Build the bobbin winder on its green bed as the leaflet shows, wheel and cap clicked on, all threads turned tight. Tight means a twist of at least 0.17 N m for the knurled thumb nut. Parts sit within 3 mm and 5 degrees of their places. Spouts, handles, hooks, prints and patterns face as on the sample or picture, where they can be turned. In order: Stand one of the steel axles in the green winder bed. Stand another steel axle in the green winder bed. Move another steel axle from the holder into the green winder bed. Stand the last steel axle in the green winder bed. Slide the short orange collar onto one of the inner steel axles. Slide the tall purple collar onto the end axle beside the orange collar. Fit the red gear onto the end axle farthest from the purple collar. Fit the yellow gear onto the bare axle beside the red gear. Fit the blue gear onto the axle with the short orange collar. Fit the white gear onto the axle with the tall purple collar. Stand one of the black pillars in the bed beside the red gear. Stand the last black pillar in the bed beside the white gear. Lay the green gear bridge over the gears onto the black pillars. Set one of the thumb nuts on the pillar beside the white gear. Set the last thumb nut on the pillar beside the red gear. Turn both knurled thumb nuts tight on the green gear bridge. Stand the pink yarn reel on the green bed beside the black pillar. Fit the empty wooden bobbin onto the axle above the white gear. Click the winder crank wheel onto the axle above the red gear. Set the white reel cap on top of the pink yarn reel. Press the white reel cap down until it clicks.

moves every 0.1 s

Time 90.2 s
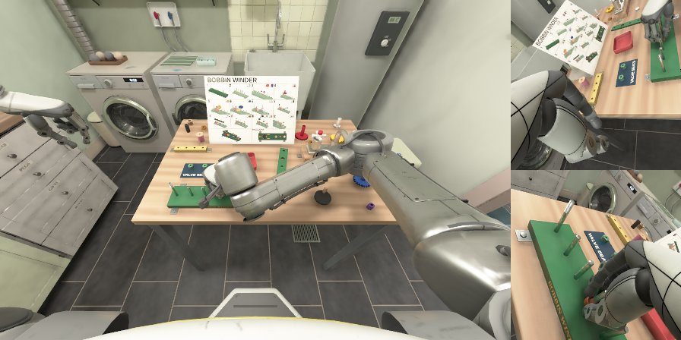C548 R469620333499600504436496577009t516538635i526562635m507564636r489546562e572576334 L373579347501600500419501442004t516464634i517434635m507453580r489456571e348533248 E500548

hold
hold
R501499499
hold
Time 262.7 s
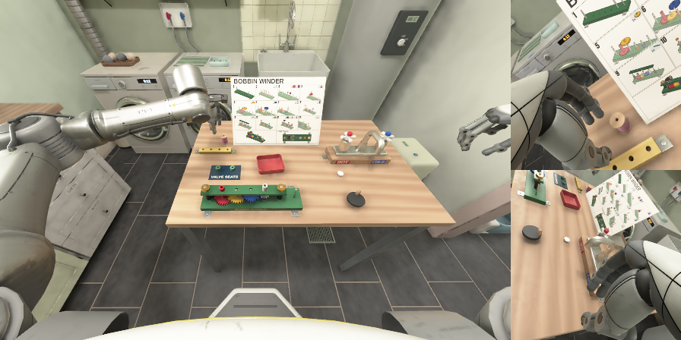C548 R653580344500600500417500556029t515528634i525573635m507573635r489543571e649522247 L459599398500600500501500400041t514478634i526421636m507421635r489457571e385559317 E500548

R497497497500500500500 B537487500
R498497497 B526491500
B514495500
hold
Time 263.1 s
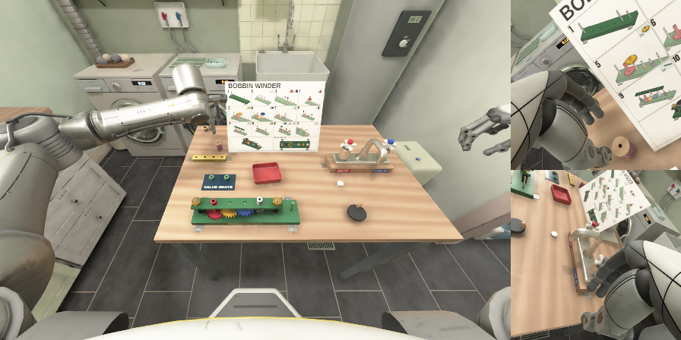C548 R652579343500600500417500556029t515528634i525573635m507573635r489543571e649521248 L459599397500600500501500400041t514478634i526421636m507421635r489457571e386559318 E500548

hold
hold
hold
hold
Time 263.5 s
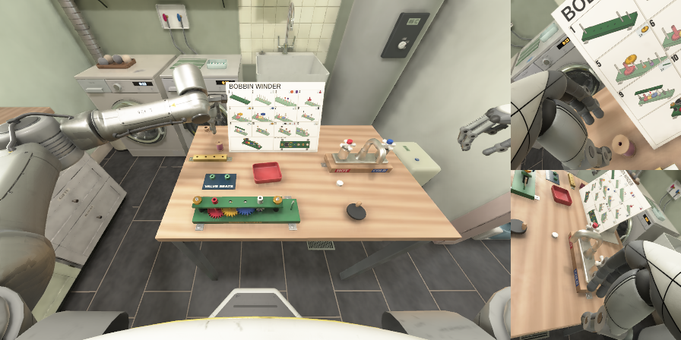C548 R653579344500600500417500556029t515528634i525573635m507573635r489543571e650522250 L459599398500600500501500400041t514478634i526421636m507421635r489457571e386559320 E500548

hold
hold
L499500498
L499506499
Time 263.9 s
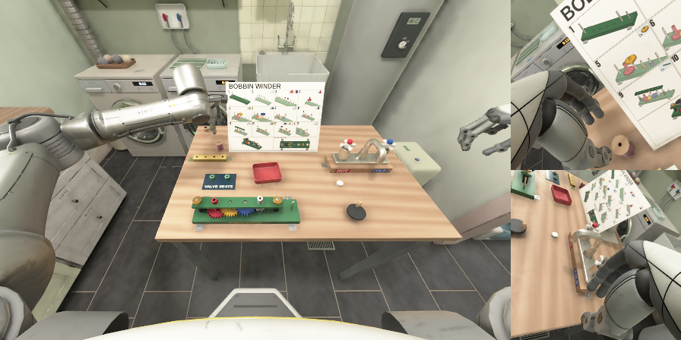C548 R653579344500600500417500556029t515528634i525573635m507573635r489543571e650522250 L459599398500600500501500400041t514478634i526421636m507421635r489457571e386559320 E500548

L498514500
L498524500
L497531499
L498529499
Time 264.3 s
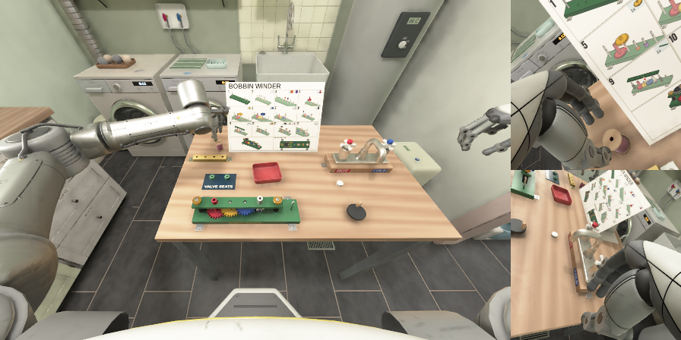C548 R653579344500600500417500556029t515528634i525573635m507573635r489543571e650522250 L458610398500600500501500400041t514478634i526421636m507421635r489457571e386565319 E500548

L499520499
R499499499 L499509499
L499502499
hold
hold
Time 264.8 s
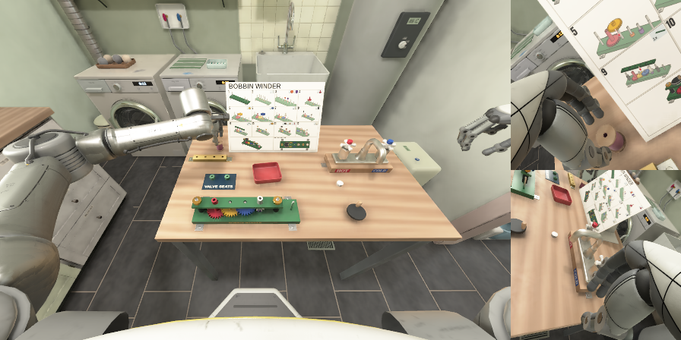C548 R653579344500600500417500556029t515528634i525573635m507573635r489543571e650522250 L459614398500600500501500400041t514478634i526421636m507421635r489457571e387568318 E500548

L499504499
L499509499
L499516499
L499519499
